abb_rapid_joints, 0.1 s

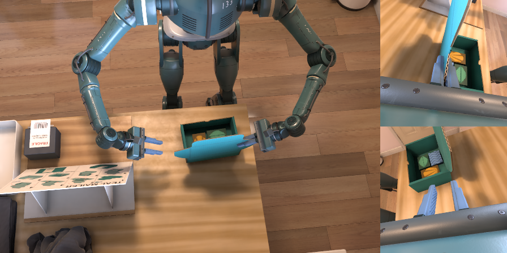R joints 39 47 -39 81 110 -75 -75, 502 -204 915, 5 82 -57, 100 -6 0, 28. L joints 47 43 -55 85 114 -59 -68, 510 99 923, 7 -86 -50, -100 -9 2, 3. Torso joints 413. Base. Camera 965 -155 2323, -36 5 -93, 8 100 2
T_ROB_R: MoveAbsJ [39.3,47.2,-38.5,80.6,110.0,-75.1,-75.3], vmax, fine, tool0;
T_ROB_R: g_MoveTo 28.4;
T_ROB_L: MoveAbsJ [47.3,42.6,-54.7,85.0,113.9,-58.6,-67.8], vmax, fine, tool0;
T_ROB_L: g_MoveTo 2.6;
Set_torso [412.6];
Set_base [0.0,0.0,0.0];

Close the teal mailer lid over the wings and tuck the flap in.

T_ROB_R: MoveAbsJ [38.5,46.5,-37.5,80.2,109.5,-70.8,-72.4], vmax, fine, tool0;
T_ROB_R: g_MoveTo 25.4;
T_ROB_L: MoveAbsJ [47.3,42.6,-54.7,85.0,113.9,-58.5,-67.7], vmax, fine, tool0;
T_ROB_L: g_MoveTo 0.2;
Set_base [-0.1,-0.1,0.0];
